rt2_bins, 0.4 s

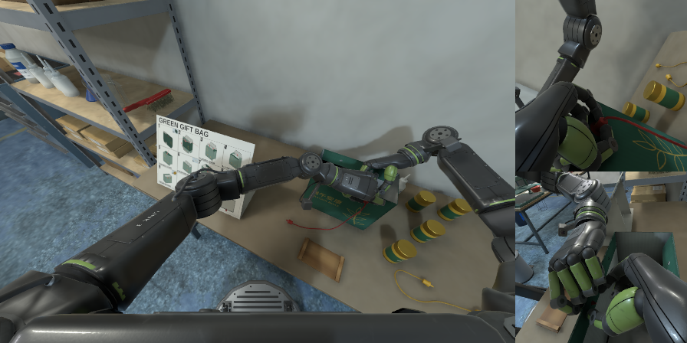R 385 -334 974, -61 34 -72, 48 88 0, 14, tips 15 26 124, 15 67 125, 7 43 74, -10 40 66, -21 39 60. L 367 -336 959, 10 -69 -72, 58 63 -52, 1, tips 25 -35 105, 20 -57 108, 6 -45 62, -10 -43 56, -22 -42 51. Base. Head 0 50. Camera 100 -4 1411, 64 0 -77, 0 -100 0

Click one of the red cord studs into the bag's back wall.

0 130 127 128 128 128 128 212 128 128 128 129 129 128 128 128 128 128 128 128 128 128 128 126 129 128 131 131 141 254 128 128 128 128 128 128 128 128 128 128 128 128 128 128 128 128 128 128 128 128
